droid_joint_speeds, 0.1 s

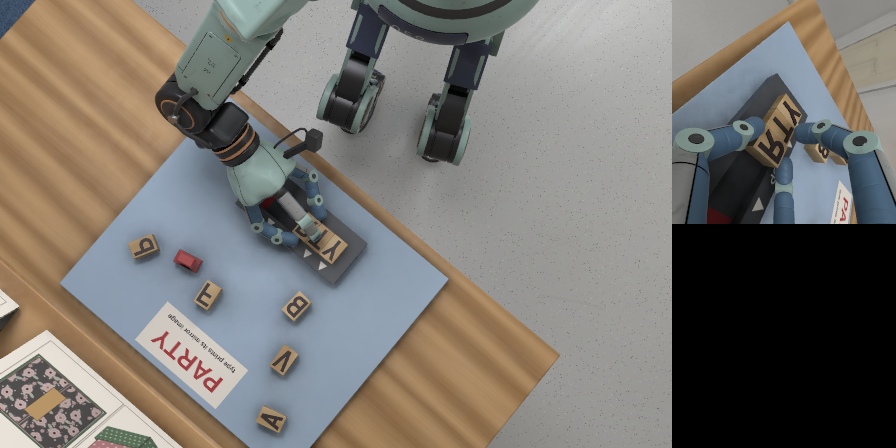R joints 35 24 122 -108 -66 88, 406 -55 57, 39 72 -57, 90 -17 40, 35, tips 0 -29 147, 16 10 144, -25 15 147. Torso joints 199. Base. Camera 533 34 1386, -11 -4 -99, -33 95 0

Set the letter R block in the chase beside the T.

[0.00, 0.00, 0.00, 0.00, 0.00, 0.00, 0.69, 0.000, -0.012, 0.000, 0.010, 0.005, 0.000, 0.000, 0.000, 0.000, 0.000, 0.000, 0.000, 0.00]
